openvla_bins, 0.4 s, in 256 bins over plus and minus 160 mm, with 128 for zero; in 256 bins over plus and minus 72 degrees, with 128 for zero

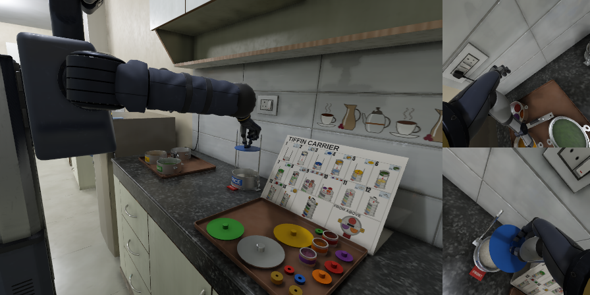R 121 -12 1035, -5 97 23, 71 -13 70, 2, tips 15 37 124, 15 63 125, 7 45 63, -10 43 56, -22 42 50. L -200 -192 1235, 0 97 26, -80 15 -58, 96, tips 15 36 106, 21 -130 107, 4 -131 108, -12 -131 104, -30 -124 85. Base. Camera 426, 4 -97 -23

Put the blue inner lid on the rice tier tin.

126 188 143 128 128 128 0 128 128 128 128 128 128 128 128 128 128 128 128 128 128 128 128 128 128 128 128 128 255 128 128 128 128 128 128 128 128 128 128 128 128 128 128 128 128 128 128
